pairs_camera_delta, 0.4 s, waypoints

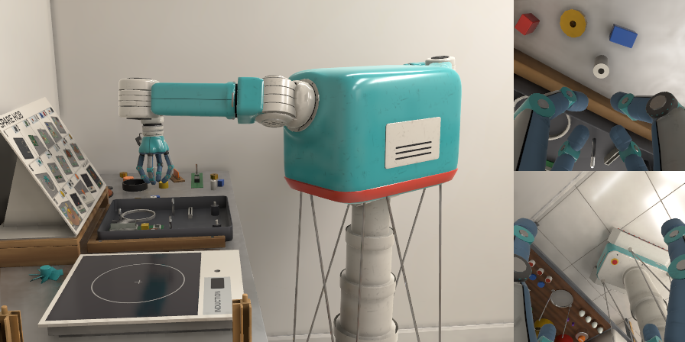R 318 -93 1925, 0 97 23, 24 22 -95, 126, tips 0 -73 123, 72 0 123, 0 72 123, -72 0 123. L -291 24 1627, 4 99 14, 13 -15 98, 31, tips 0 22 123, 22 0 123, 0 -22 123, -23 0 123. Base. Camera 1296, 0 -97 -24

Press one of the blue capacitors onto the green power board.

R: position x=+0 y=+0 z=+0 | L: position x=-7 y=-13 z=+53 rotation rx=-1.6 ry=-25.7 rz=-3.9 grip=-1 thumb thumb_x=+0 thumb_y=-1 thumb_z=+0 index index_x=+0 index_y=+0 index_z=+0 middle middle_x=+0 middle_y=+0 middle_z=+0 ring ring_x=+0 ring_y=+0 ring_z=+0 | base forward=+0 left=+0 turn_left=+0.0
